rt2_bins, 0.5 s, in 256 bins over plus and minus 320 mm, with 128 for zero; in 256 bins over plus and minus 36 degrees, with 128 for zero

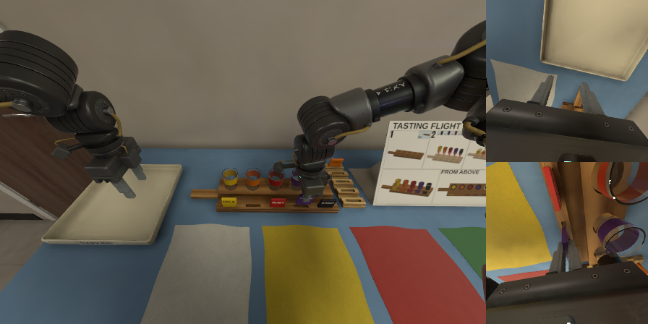R 445 -205 900, 0 -17 -99, 100 -1 0, 7. L 412 291 1001, 0 0 -100, 100 -1 0, 51. Base. Head 0 43. Camera 134 0 1346, 73 0 -68, 0 -100 0

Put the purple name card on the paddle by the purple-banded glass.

0 128 128 126 128 128 128 244 128 128 128 128 128 128 136 128 128 128 128 128
